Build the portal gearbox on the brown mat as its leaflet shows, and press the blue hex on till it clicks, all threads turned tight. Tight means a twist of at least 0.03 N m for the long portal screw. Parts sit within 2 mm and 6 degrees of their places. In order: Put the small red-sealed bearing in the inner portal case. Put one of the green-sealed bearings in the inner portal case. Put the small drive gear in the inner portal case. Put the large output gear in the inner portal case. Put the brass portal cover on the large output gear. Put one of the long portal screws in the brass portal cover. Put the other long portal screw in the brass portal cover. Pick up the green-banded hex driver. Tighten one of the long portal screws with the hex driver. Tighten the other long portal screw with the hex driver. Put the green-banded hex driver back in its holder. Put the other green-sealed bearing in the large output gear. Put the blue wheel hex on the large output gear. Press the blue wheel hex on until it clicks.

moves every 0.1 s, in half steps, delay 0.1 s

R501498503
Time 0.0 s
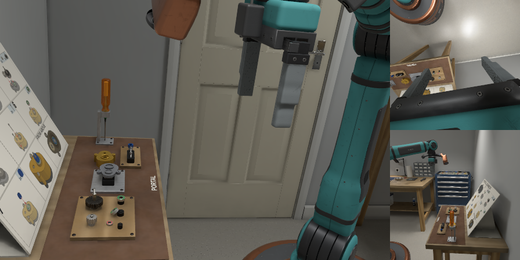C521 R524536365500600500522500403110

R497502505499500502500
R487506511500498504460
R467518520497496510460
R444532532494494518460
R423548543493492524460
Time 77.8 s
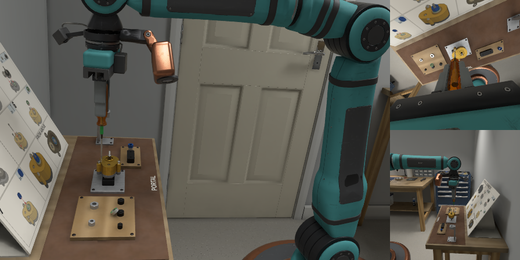C521 R459567431501600500498500600019

hold
R504502500
R507504500
R507504500
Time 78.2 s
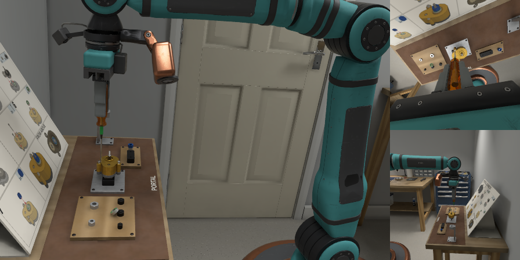C521 R459567431500600500497500600019

hold
R503500499
hold
hold
R501500498500546500500
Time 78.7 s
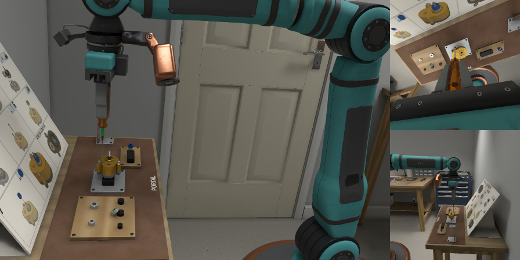C521 R460568431500600500497500600019

R499500497500594500500
R498500496500630500500
R495500497499642502500
R495500497499644502500
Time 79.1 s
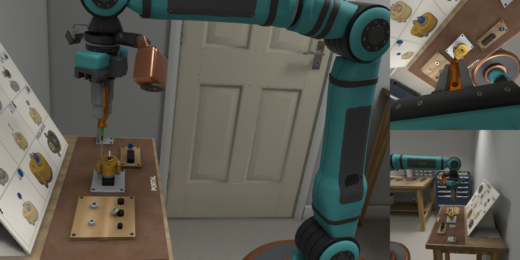C521 R459568430501600501546499589019

R494500499499644502500
R496500500499644502500
R497498501499644502500
R496496502501644503500
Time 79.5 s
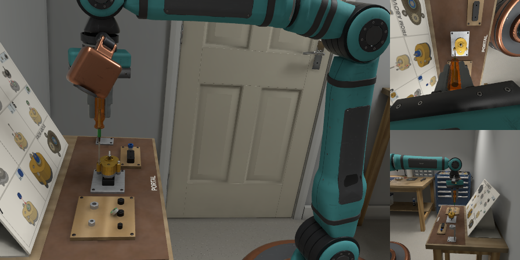C521 R458568430501600500597499526019

R496496502502644501500
R497496505502644501500
R499498506502644501500
R500498507502644501500
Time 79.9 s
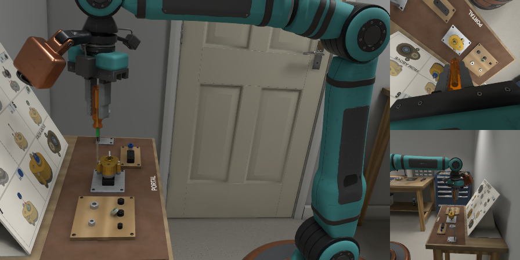C521 R457568430501600500584499446019

R500498507502644501500
R500496507502644501500
R503496506503644499500
R504496505503644499500
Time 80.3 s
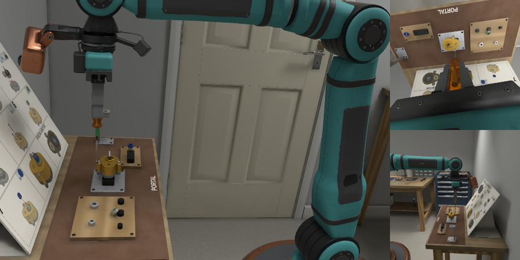C521 R457568431500600499516499401019

R506498506503644499500
R506498506503644499500
R507498504501644498500
R508498502501644498500
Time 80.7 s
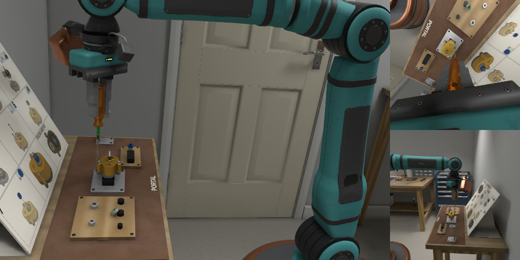C521 R457568432499600500438500422019

R508498502499642497500
R507498500501642498500
R507498500500644500500
R508498498500644500500
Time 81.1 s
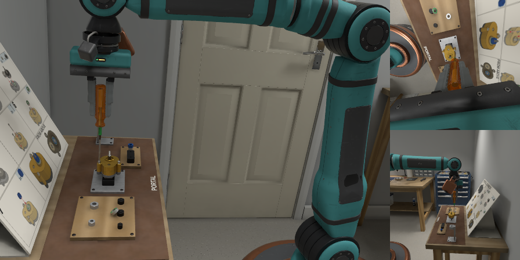C521 R458568432500600501400500493019

R506498497498644499500
R506496497499642497500
R508496495498634496500
R508496495498598496500
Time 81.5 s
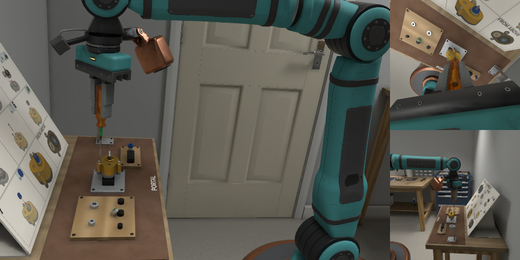C521 R459568432499600501427498569019

R506496497
R506496497496520495500
hold
hold
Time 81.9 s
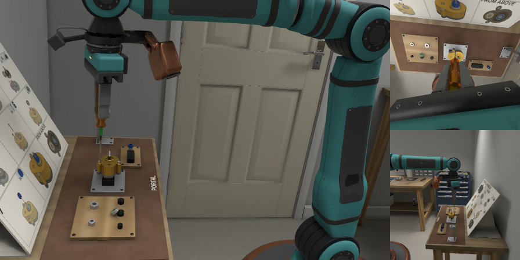C521 R459568432498600502454498589019

hold
R506492497
R505488499496492495500
R505488499497456494500
R504490500497412494500
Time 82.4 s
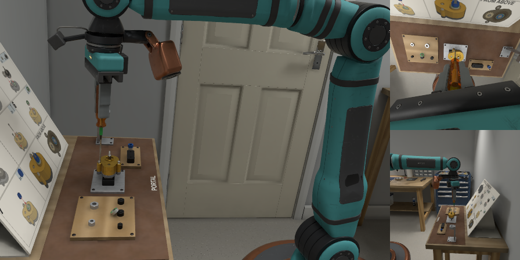C521 R459568432498600502453498588019

R502494501497378494500
R502494501499362495500
R496498502498356499500
R496498502499356502500
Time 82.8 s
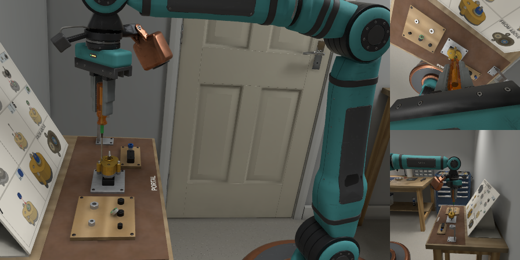C521 R459567432501600500412501548019

R496498502499356502500
R497496501499356502500
R496498500500356500500
R497498498499356502500
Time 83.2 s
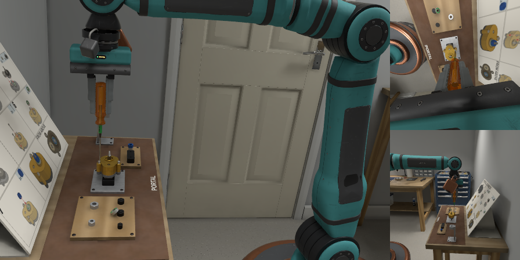C521 R458567432501600500405501468019

R497498498499356502500
R499496497497356501500
R500496496497356501500
R500496496497356501500
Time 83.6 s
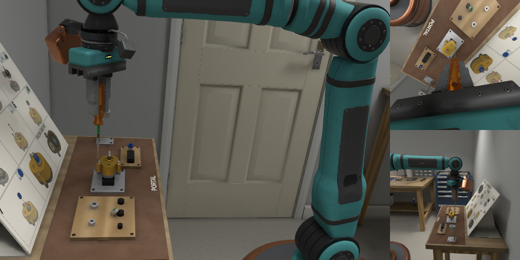C521 R457567432501600500460501408019

R501498494499356502500
R503498495500356500500
R505498496500356500500
R505496496498356499500
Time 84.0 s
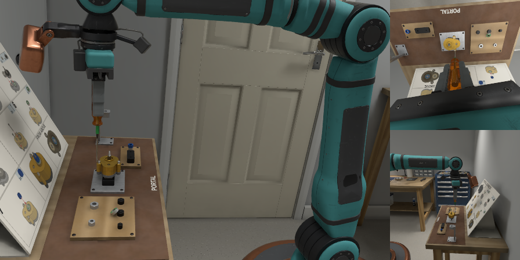C521 R457567431500600500541500409019

R506496497498356499500
R506496497498356499500
R508498498498356499500
R507498500498356499500
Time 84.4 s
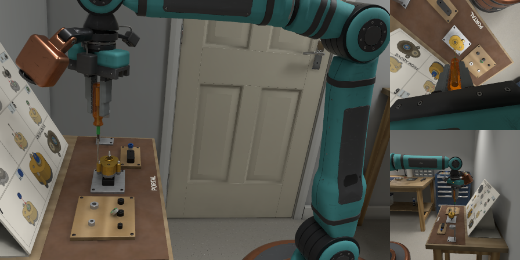C521 R458567430500600500595500470019

R506498501498356499500
R506498501498356499500
R507498504500356500500
R507498504500356500500
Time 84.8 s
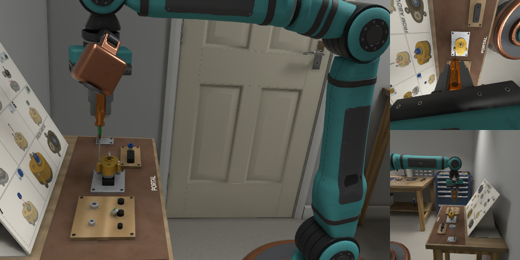C521 R458567430501600500587500550019

R506500506500356500500
R504500505500360500500
R502500504500398500500
R503498502500442500500
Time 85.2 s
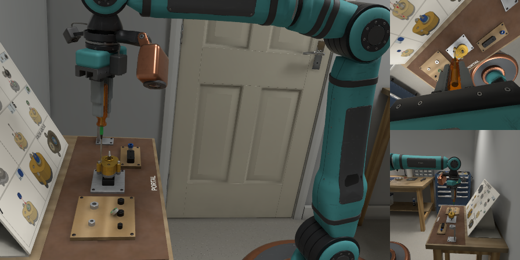C521 R459567431500600500521500598019

hold
hold
R502498501500500500500
hold
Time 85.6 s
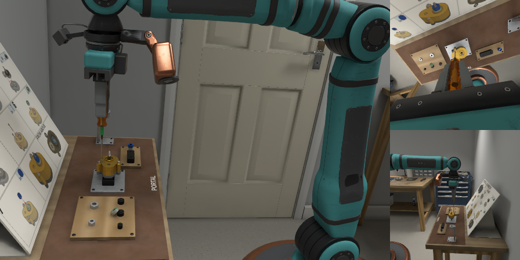C521 R459567431500600500496500600019

R503500499
R504502498
R504504498
hold
hold
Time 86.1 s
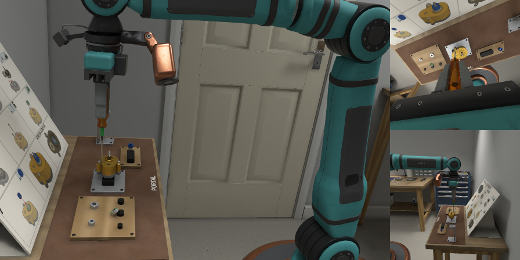C521 R459568430500600500497500600019

R502498501
R502496501
R502494501
hold
hold
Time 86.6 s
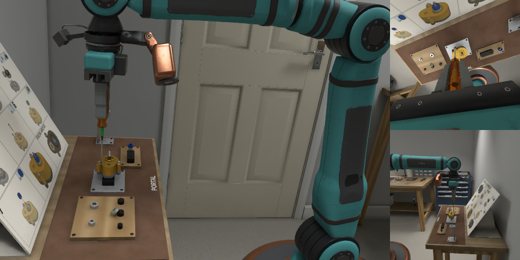C521 R459568430501600500497500600019

hold
hold
R502502501
R503506502
hold
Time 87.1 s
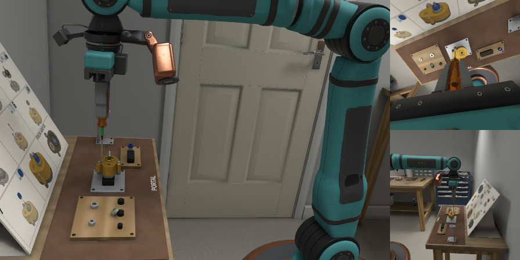C521 R459568431501600500497500600019

hold
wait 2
R502500501
R503496499
R503494499
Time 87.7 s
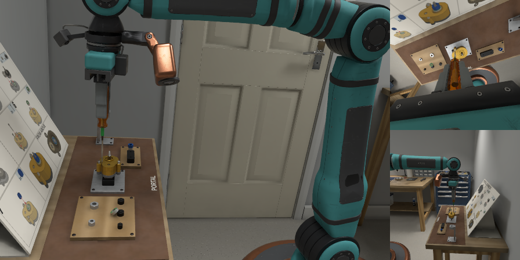C521 R460568431500600500497500600019

hold
hold
hold
hold
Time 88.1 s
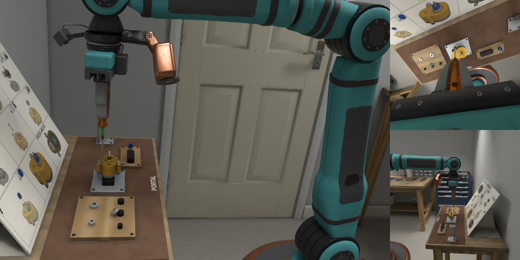C521 R460567430501600500497500600019

R501502503
R499506502
hold
hold
R502500501
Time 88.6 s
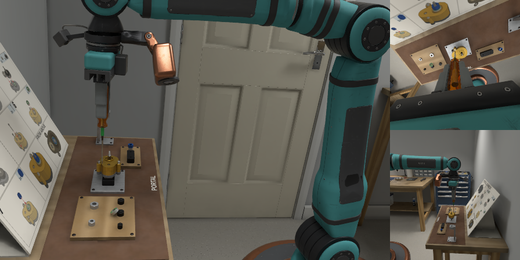C521 R460568431501600500497500600019

R503496499
hold
R503494499
hold
hold
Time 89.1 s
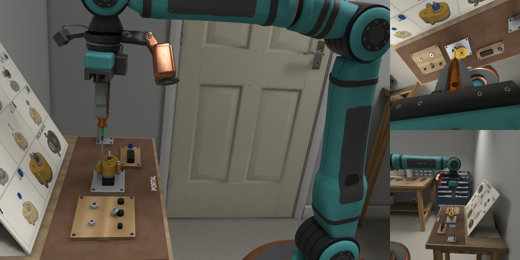C521 R460568430501600500497500600019

hold
R502498501
hold
hold
R503502502
R504506500
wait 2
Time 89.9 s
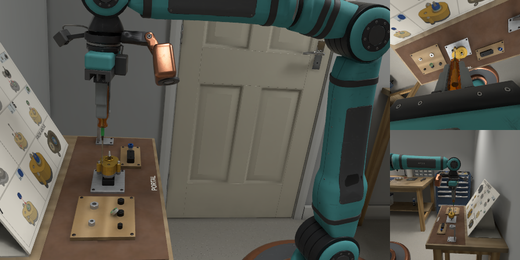C521 R460568431500600500497500600019

hold
R502500501
R502496501
hold
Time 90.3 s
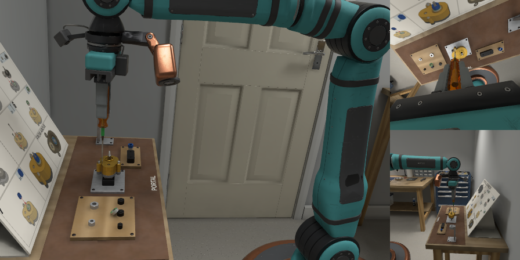C521 R460568431500600500497500600019

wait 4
R503496499
hold
hold
hold
R502502501
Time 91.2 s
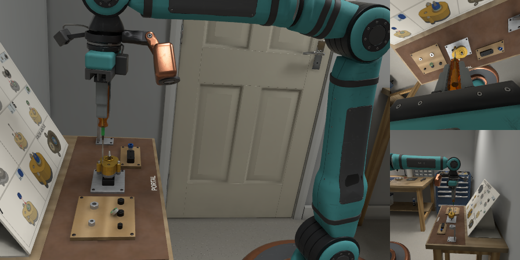C521 R460568430501600500497500600019

R502506501
hold
hold
hold
R502500501
